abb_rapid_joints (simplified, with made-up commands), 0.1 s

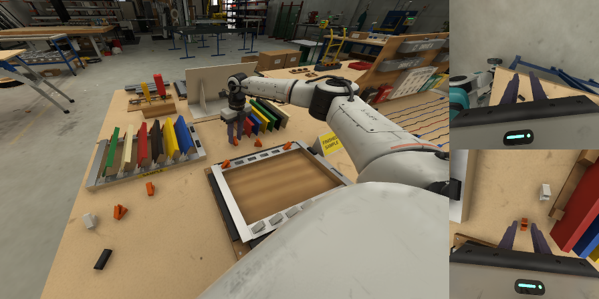R joints 88 47 -95 61 -88 84 14, 570 -402 31, 0 0 -100, 1 -100 0, 38. L joints 118 72 -105 113 103 -98 -36, 391 350 168, 0 0 -100, 97 22 0, 29. Torso joints 358. Base. Head -34 43. Camera 139 -47 482, 60 -41 -68, -57 -82 0
T_ROB_R: MoveAbsJ [88.2,46.8,-95.3,60.9,-88.0,83.8,13.7], v10, fine, tool0;
T_ROB_R: g_MoveTo 38.1;
T_ROB_L: MoveAbsJ [118.2,71.9,-104.9,113.0,102.8,-97.6,-36.3], v10, fine, tool0;
T_ROB_L: g_MoveTo 29.0;
Set_torso [357.7];
Set_base [0.0,0.0,0.0];
Set_head [-34.4,43.0];

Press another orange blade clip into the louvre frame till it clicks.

T_ROB_R: MoveAbsJ [87.7,46.8,-95.3,60.9,-88.1,83.3,13.6], v60, fine, tool0;
Set_head [-34.3,43.0];
